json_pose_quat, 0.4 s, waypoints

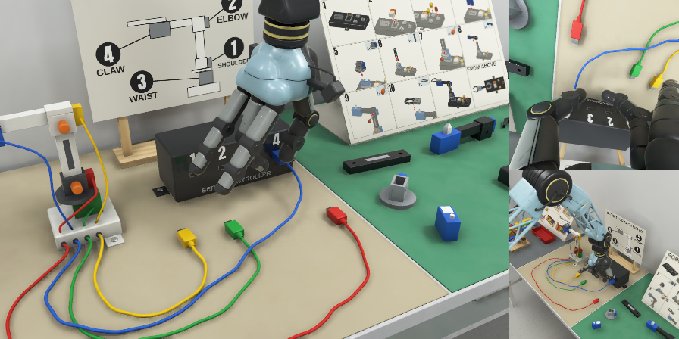R 698 -253 84, 10 1 -100, 14 99 3, 26, tips 0 -26 176, 30 117 164, 0 23 177, -30 117 164. Camera 241 288 465, 59 -64 -50, -74 -67 -2
{"arm": {"position": [0.698, -0.253, 0.084], "rotation": [0.048, 0.072, 0.996, 0.010], "gripper": 0.026, "thumb": [0.000, -0.026, 0.176], "index": [0.030, 0.117, 0.164], "middle": [0.000, 0.023, 0.177], "ring": [-0.030, 0.117, 0.164]}}

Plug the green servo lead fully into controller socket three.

{"arm": {"position": [0.681, -0.174, 0.074], "rotation": [0.044, 0.027, 0.999, 0.005], "index": [0.030, 0.123, 0.159], "middle": [0.000, 0.024, 0.178], "ring": [-0.030, 0.123, 0.159]}}
